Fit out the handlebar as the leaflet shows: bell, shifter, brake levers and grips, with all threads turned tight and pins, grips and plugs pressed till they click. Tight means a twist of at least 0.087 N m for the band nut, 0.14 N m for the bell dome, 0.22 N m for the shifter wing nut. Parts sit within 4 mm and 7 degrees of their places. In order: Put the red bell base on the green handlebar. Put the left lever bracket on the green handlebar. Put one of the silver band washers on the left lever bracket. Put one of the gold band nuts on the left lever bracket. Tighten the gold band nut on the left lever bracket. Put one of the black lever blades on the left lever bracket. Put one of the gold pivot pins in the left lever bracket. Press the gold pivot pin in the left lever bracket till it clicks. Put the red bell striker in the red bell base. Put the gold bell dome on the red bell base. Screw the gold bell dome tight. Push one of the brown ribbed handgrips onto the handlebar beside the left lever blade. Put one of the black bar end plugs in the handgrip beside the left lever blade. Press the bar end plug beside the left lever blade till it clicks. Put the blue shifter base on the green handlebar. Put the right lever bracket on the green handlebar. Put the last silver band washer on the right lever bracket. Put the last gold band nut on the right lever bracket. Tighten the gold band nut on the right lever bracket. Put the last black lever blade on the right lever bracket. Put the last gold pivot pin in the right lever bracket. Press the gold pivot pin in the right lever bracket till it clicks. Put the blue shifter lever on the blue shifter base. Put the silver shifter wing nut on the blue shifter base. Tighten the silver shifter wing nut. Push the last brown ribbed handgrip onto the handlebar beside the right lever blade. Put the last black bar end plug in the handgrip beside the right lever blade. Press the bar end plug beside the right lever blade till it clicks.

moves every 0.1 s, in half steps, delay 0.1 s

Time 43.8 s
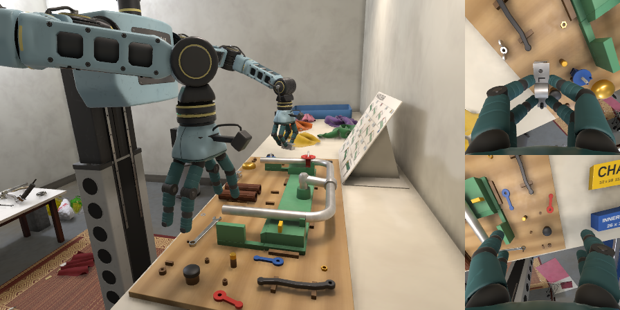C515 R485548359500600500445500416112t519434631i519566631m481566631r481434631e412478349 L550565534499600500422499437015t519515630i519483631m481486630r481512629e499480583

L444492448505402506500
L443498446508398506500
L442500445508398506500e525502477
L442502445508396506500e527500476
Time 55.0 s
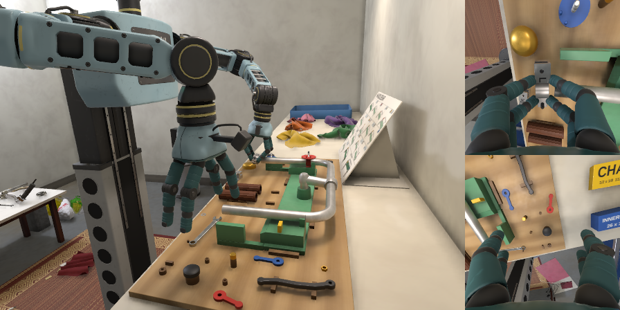C515 R485548359500600500445500416112t519434631i519566631m481566631r481434631e412478349 L518570499483598504593518467015t519516630i519484630m481487629r481513630e511487568

L510502499
L510502499
L507504499499500499500
L506504500499500496500
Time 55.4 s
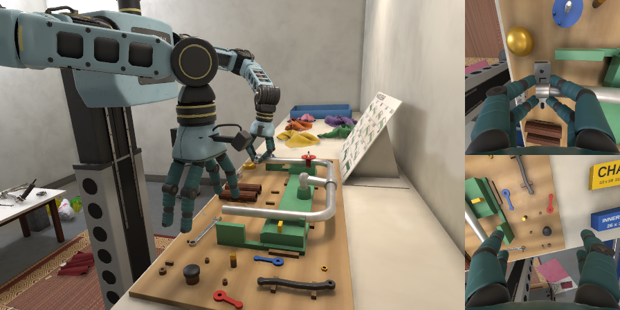C515 R485548359500600500445500416112t519434631i519566631m481566631r481434631e412478349 L520570498482598504593518467015t519516630i519484630m481487629r481513630e512486567

L504504502498500491500
L501504501495500488500
L501504501495500486500
L503504503494500484500
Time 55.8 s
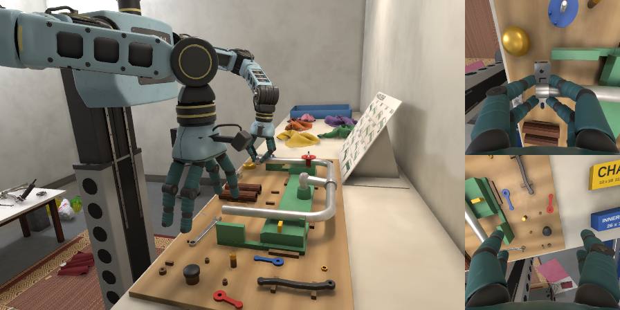C515 R485548359500600500445500416112t519434631i519566631m481566631r481434631e412478349 L521570498487599502593513466015t519516630i519484630m481487629r481513630e511486567

L503502503495500483500
L503502503494500484500
L501502501495500486500
L501502501496500490500
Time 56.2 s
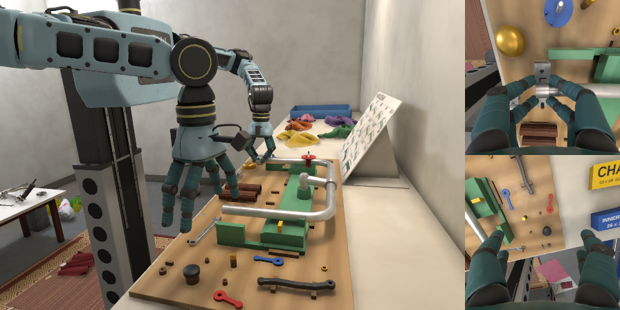C515 R485548359500600500445500416112t519434631i519566631m481566631r481434631e412478349 L522570498496600499594504466015t519516630i519484629m481487629r481513630e510486569

hold
hold
hold
hold
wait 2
